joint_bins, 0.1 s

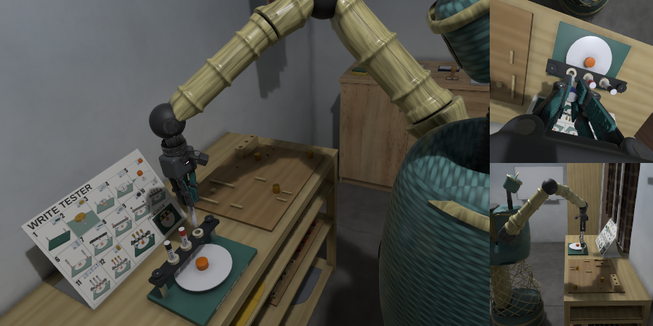R joints 139 7 45 98 -37 -60 54, 698 81 241, 0 1 -100, -1 100 1, 12. Torso joints 541. Base. Camera 105 595 794, 51 -68 -53, -84 -52 -13

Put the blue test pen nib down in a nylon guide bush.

127 128 128 128 128 128 128 0 128 128 128 128
